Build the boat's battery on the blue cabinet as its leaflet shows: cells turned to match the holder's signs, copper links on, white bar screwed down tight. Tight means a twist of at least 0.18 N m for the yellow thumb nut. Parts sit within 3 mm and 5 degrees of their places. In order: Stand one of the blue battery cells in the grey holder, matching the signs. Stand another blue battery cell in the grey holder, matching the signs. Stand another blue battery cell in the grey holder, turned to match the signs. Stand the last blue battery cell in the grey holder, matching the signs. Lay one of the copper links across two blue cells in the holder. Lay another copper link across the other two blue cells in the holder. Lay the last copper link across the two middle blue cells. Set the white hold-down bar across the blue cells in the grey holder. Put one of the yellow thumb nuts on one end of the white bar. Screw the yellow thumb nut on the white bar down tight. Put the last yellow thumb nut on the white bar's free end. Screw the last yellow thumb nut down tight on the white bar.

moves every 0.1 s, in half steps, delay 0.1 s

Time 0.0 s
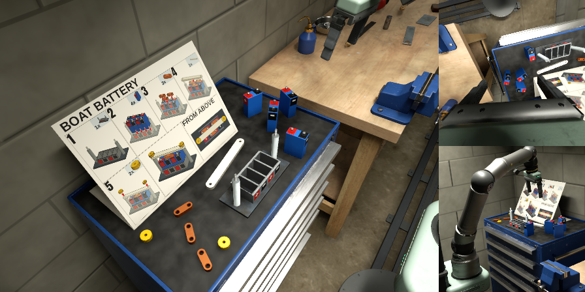C546 R565590412485599504428492431110e656552377

hold
R499500502500504500500
R496500505500510500500
R489500513502524501500
R483500523504542501500
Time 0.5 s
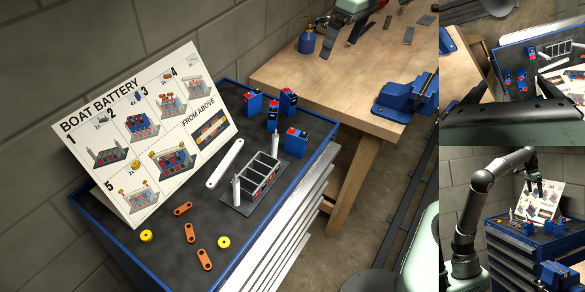C546 R564590413485599505424492435110e655552376

R480500531504556501500
R476500536506562502464
R476500536506566500500
R476500536505566498500
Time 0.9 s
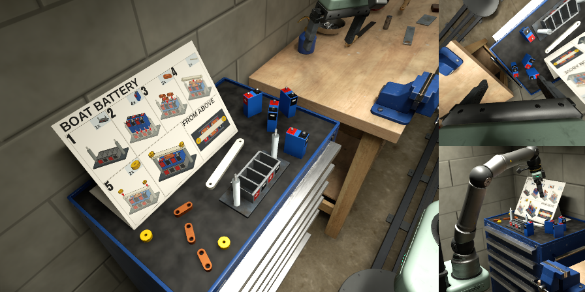C546 R559590420488598514404492473092e647549371

R478514537505566498500
R479532535505566498500
R479552533506566496500
R479572535504566495500
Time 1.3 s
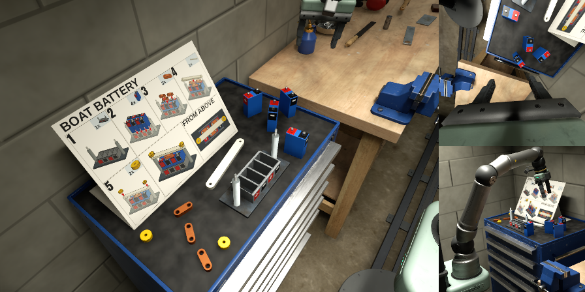C546 R555595427499598521403495523074e636549373

R479582533502566494500
R480582531502566494500
R479582528502566494500
R479584528500566494500e452558565
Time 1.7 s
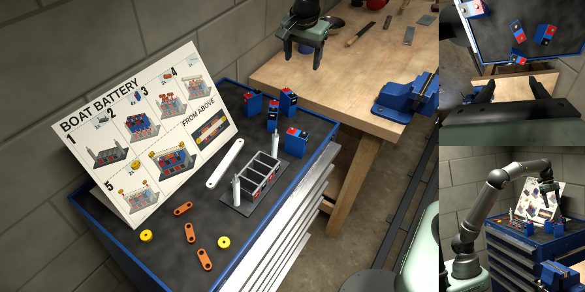C546 R550612434514597519427498568074e625556383

R483580523500556496500e464560563
R487576519499540497500e474550546
R493556508501524498500e488536532
R497534503500510500500e501522522
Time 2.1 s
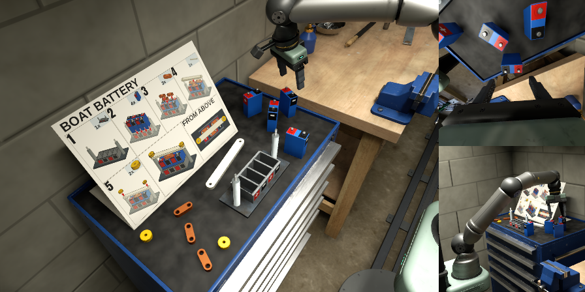C546 R546630439524597511457500590074e616568395

R500514500e504510512
hold
hold
hold
R503506499500498500500
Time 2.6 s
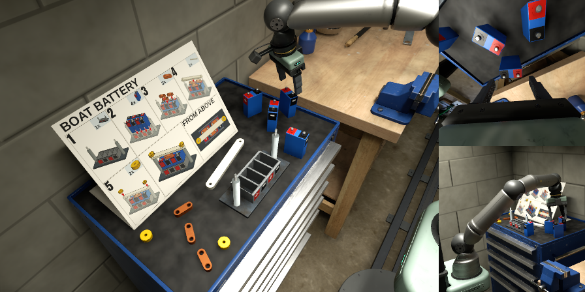C546 R546633439524597511459500591074e616571398

R503514499
R501526498
R500540500
R500546500
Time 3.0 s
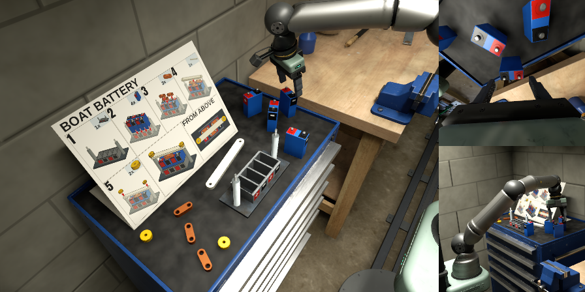C546 R546636439523597511458500591074e616572399

R500544500
R501532498
R500518500
R500506500
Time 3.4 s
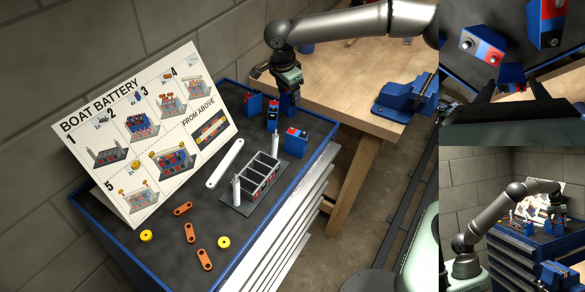C546 R546645439524597511458500591074e616574402

hold
R500500500500500500460
R500500500500500500460
R500500500500500500460
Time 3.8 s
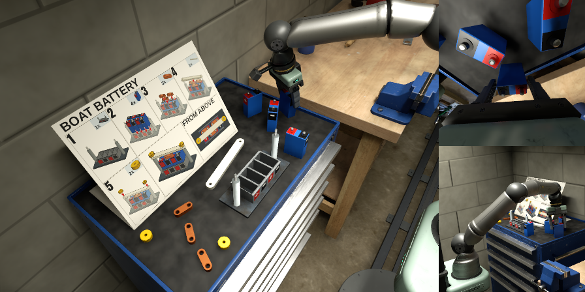C546 R546646439524597511458500591055e616574402

R500500500500500500490
R500500500500500500490
R500500500500500500490
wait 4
R500490500
R500476500
R498446495502502501500
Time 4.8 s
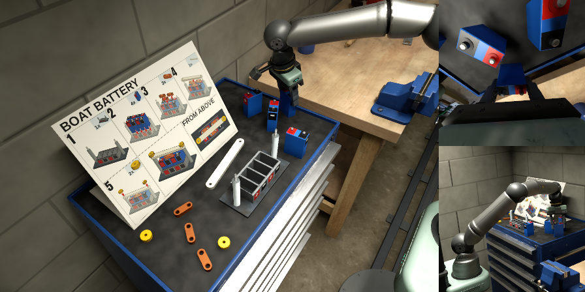C546 R546644439524597511458500591056e616574402

R493420489505508504500
R486404475514522509500e500456455
R476404461520536514500e498446442
R470416448523546519500e501448441
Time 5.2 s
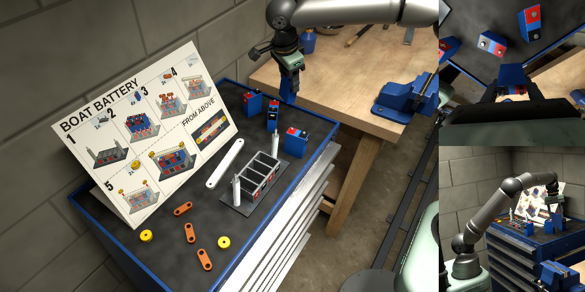C546 R544627435520597515469492595056e617568396

R469436446521552525500e505452442
R467464445517556530500
R466484443513558533500
R466496443509558533500
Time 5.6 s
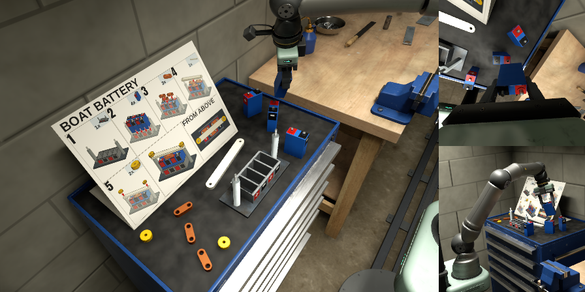C546 R537616423508597523513476596056e618558383

R467498441504558536500e515480471
R465498440498556535500
R467498441494554534500
R465498438488552532500
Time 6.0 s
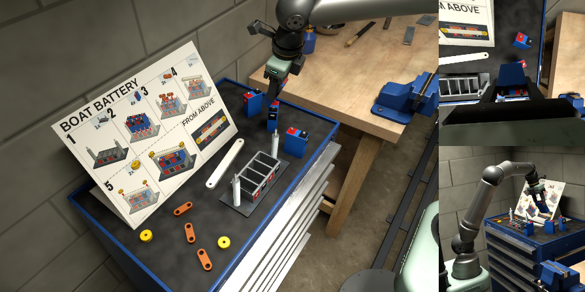C546 R530615410493597524558484580056e621552375

R465498438483550530500
R467498439479550528500
R468498437476550525500
R468498437471552519500e492492480
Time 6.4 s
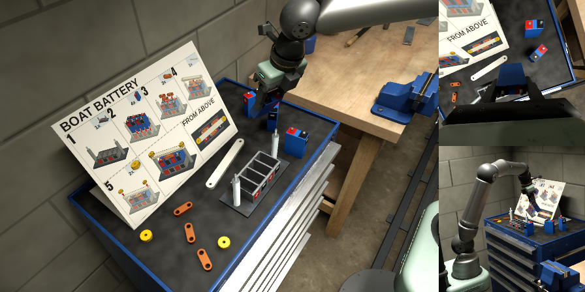C546 R522615395480597516585509552056e622549369

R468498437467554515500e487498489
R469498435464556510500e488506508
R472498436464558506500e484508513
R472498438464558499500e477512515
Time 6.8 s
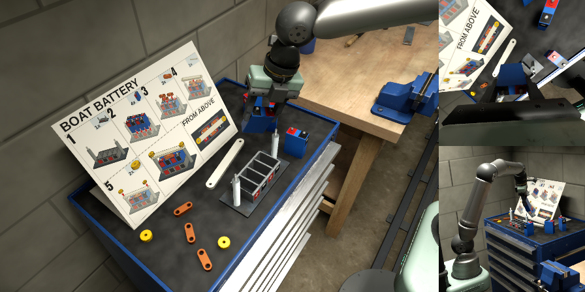C546 R515615379474597499597526501056e619549368

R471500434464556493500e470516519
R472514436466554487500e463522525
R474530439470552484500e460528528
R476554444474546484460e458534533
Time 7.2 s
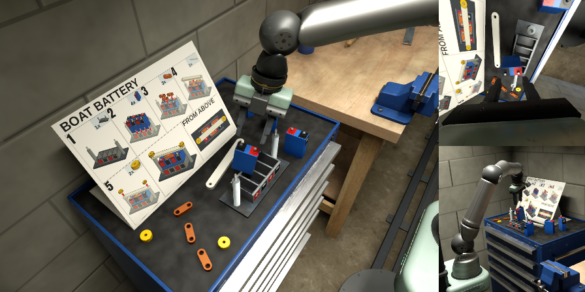C546 R509618365479597484589512456046e611554373

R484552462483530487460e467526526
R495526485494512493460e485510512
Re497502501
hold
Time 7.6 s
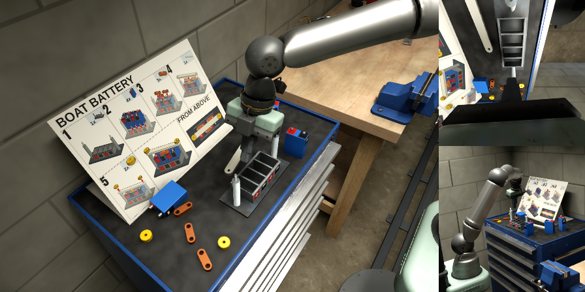C546 R507625360483596480583503444000e606558376

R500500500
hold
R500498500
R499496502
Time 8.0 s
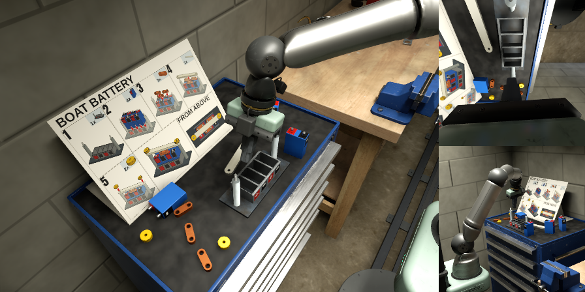C546 R507625360483596480583503444000e607558376

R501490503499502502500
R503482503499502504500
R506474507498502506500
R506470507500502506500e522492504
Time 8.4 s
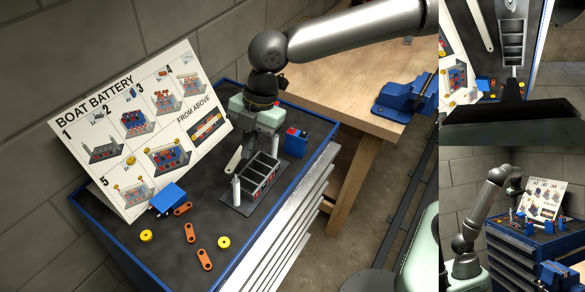C546 R507622361481596480582505443000e608557376

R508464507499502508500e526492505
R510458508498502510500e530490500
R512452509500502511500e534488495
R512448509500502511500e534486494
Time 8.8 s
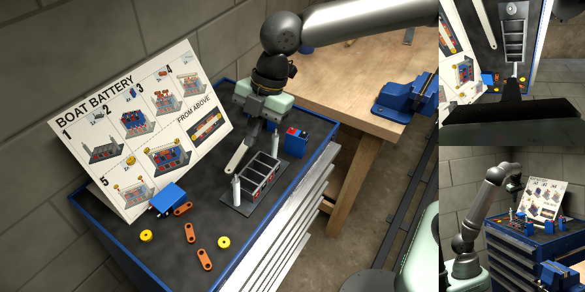C546 R509614362474594480581510442000e614555376

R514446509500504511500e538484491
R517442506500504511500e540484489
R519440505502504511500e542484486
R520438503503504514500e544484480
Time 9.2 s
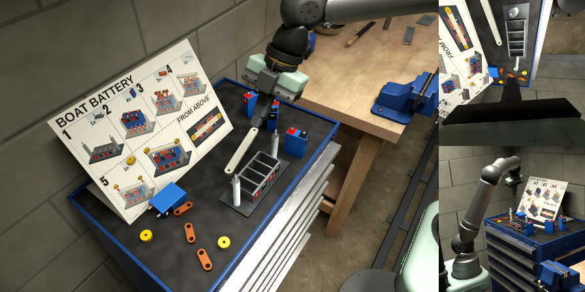C546 R513601364465592481578517440000e622551374

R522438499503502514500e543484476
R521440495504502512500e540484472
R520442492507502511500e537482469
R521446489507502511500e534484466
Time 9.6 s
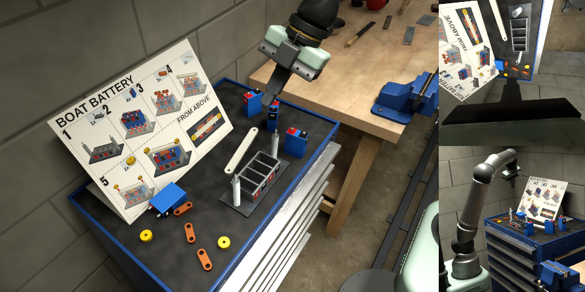C546 R517588364456588485574527439000e632548369

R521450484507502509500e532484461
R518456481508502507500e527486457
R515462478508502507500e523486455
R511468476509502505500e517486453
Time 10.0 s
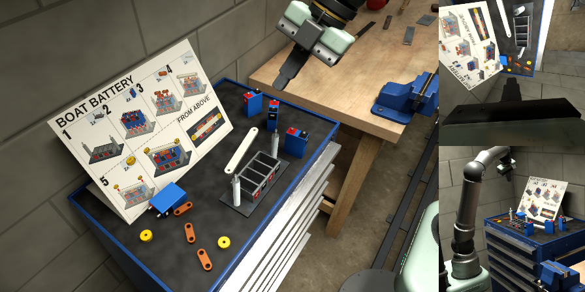C546 R522577360449586491571535439000e639544360

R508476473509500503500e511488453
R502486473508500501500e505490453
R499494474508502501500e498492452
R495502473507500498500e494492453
